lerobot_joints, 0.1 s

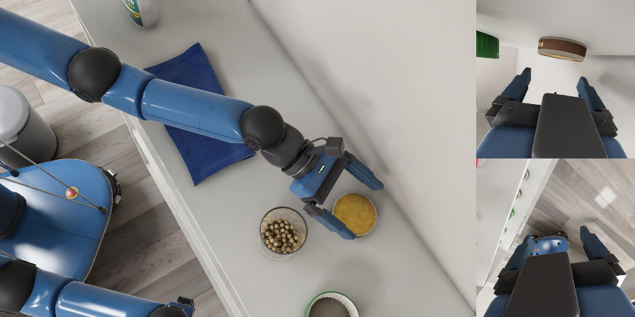R joints 0 48 64 0 -113 0, 682 -216 949, 0 0 -100, 0 -100 0, 94. L joints -8 77 27 16 -38 163, 949 56 1216, 88 -29 -37, 31 95 0, 94. Torso joints 635. Camera 777 -204 2003, -7 35 -93, 97 25 3
{"right_j1.pos": 0.0, "right_j2.pos": 48.2, "right_j3.pos": 64.5, "right_j4.pos": 0.0, "right_j5.pos": -112.6, "right_j6.pos": 0.0, "right_grip.pos": 100, "left_j1.pos": -8.0, "left_j2.pos": 77.4, "left_j3.pos": 26.9, "left_j4.pos": 15.8, "left_j5.pos": -37.5, "left_j6.pos": 163.4, "left_grip.pos": 100, "t1.pos": 635.2}

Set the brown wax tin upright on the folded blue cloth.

{"right_j1.pos": 0.0, "right_j2.pos": 48.2, "right_j3.pos": 64.5, "right_j4.pos": 0.0, "right_j5.pos": -112.7, "right_j6.pos": 0.0, "right_grip.pos": 100, "left_j1.pos": -8.0, "left_j2.pos": 75.6, "left_j3.pos": 27.5, "left_j4.pos": 16.4, "left_j5.pos": -36.4, "left_j6.pos": 162.7, "left_grip.pos": 100, "t1.pos": 635.2}
